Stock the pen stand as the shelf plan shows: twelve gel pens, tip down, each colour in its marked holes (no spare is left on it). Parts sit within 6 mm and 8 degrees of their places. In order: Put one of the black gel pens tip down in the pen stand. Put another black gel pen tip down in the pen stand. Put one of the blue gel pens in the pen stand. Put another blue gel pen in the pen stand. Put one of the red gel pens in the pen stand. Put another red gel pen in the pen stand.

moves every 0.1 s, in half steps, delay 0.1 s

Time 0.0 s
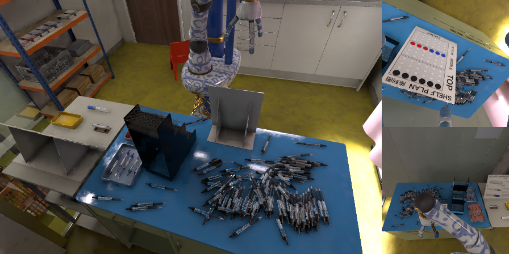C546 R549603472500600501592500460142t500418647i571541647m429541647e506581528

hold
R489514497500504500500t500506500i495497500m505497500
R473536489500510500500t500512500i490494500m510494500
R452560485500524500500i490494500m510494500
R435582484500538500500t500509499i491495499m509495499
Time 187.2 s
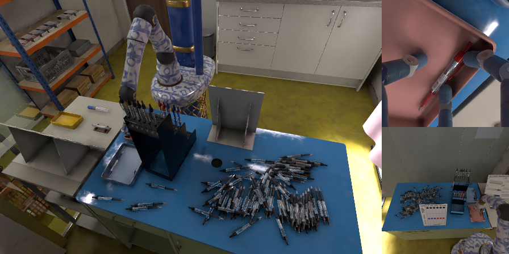C546 R414705450484599505405484527042t500472646i525515647m475514647e447584499

R506504497501500504500t500498499i497498498m502499498
R507502499501500504500t500500499i495497498m505497498
R507502499503500506500t500504500i493495498m507496498
R507502499501500507500
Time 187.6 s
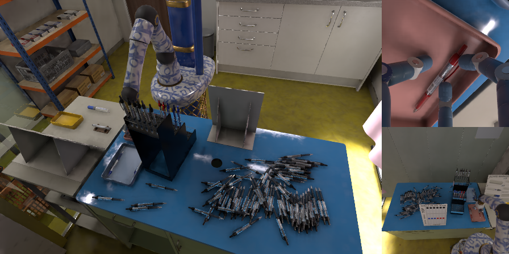C546 R415705450482598506406481527034t500474644i521512645m479512645e450584498

R506502497501500507500i495497499m505497499
R506500497501500507500t500503500i495497499m505497499
R504494499t500504499i494497498m506497498
R503484500t500505499i494497498m506497498
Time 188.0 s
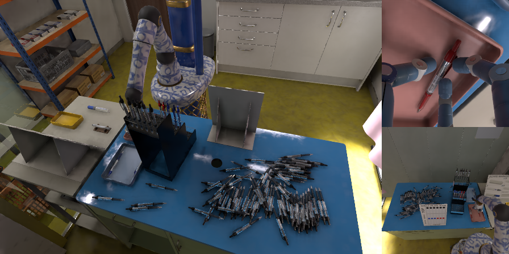C546 R416705449477597507407476526020t500480644i515508644m485508644e452585498

R496472496499500493500t500506499i494497498m506496498
R488462487496500482500t500505499i494497498m506496498
R481458480492500472500t500494503i506504504m493504504
R478462477491500467500t500494503i509505505
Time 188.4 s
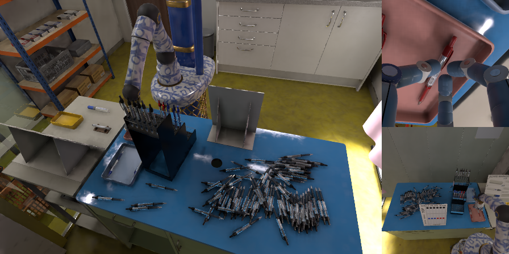C546 R415699447485599505405485527006t500486643i508505641m492504641e447582502

R482472481492500474500t500494503m491506505
R490486490496500487500
Rm498501501
hold
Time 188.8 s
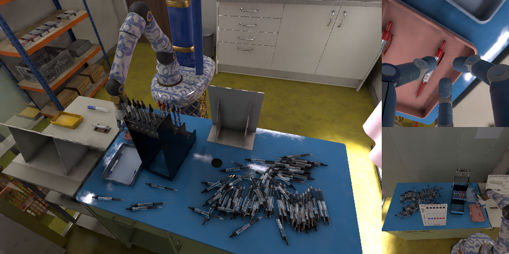C546 R413694444500600500404500527024t500479647i517510646m483510647e441582503

hold
R504512510500496500500t500499500i502501500m499501500
R508526520500490500500
R508532523500490500500
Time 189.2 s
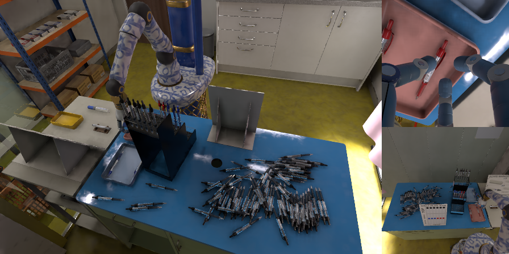C546 R414697446500600500403500524027t500479647i518511647m482511647e441582503

R508536520500492500500
R505536511500494500500
R501532504
R499524501
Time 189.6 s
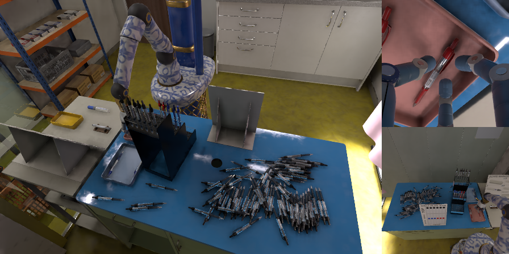C546 R415704449500600500402500520028t500478647i519511647m481511647e440584501

R500518500
hold
Rt500503500i498499500m502498500
Rt500504500i496498500m503497500
R500506500
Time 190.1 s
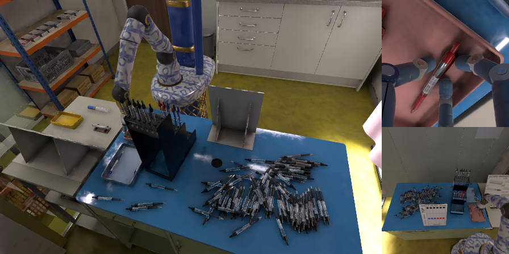C546 R415706449500600500402500520026t500479646i518511646m482511646e440584500

Rt500504500i496498500m503498500
Rt500504500i496498500m503498500
Rt500504500i496498500m503498500
Rt500499500i496497500m504498500
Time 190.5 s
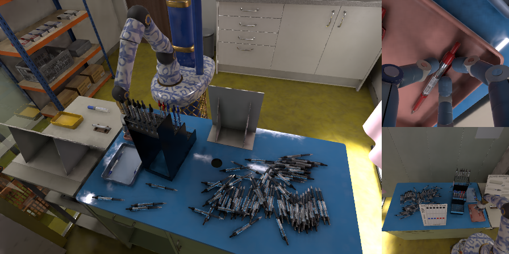C546 R415706449500600500402500520018t500483646i514509647m485508646e439584500

Ri496497500
Ri496497500m504498500
Ri495497500m504498500
Rm504498500
